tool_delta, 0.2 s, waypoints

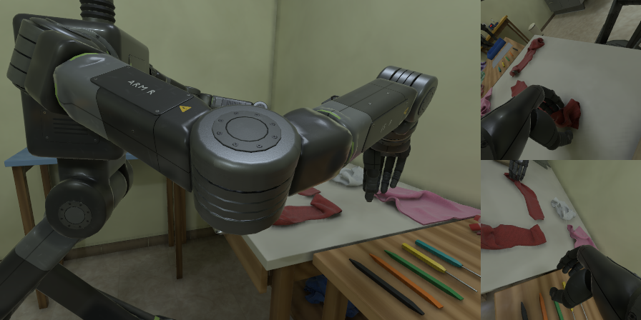R 272 197 521, 0 100 0, 42 0 91, 37, tips 15 21 124, 21 73 125, 4 73 125, -12 73 122, -28 75 109. L 70 307 1076, 0 99 11, -2 -11 99, 47, tips 15 -16 124, 21 -77 125, 4 -78 125, -13 -78 122, -28 -80 109. Base. Camera 1139, 1 26 96, 100 -4 0

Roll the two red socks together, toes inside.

R500500500500500500501t500500500i500500500m500499500r500499500l500500500 L500503496498500496499t500500500r500500500l500500500 B500500500
